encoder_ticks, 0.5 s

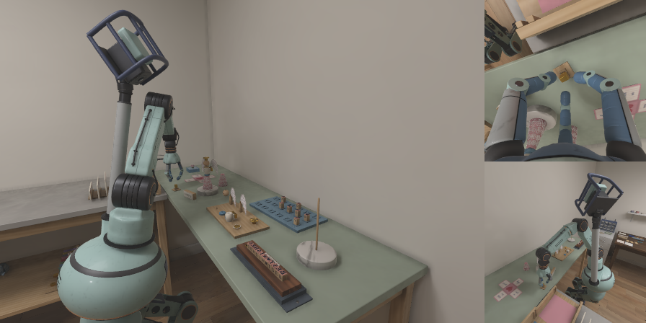R joints -68 28 90 -13 59 32, 197 490 73, 0 -1 -100, 74 67 -1, 33, tips 0 -25 147, 21 12 146, -21 13 146. Torso joints 135. Base. Camera -83 -887 458, 46 86 -22, 88 -47 -2
1275,2363,3072,1902,2719,2415,33,0,-25,147,21,12,146,-21,13,146,135,0,0,2048

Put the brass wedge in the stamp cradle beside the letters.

1290,2371,3072,1899,2707,2965,33,0,-25,147,21,11,146,-21,13,146,135,0,0,2048
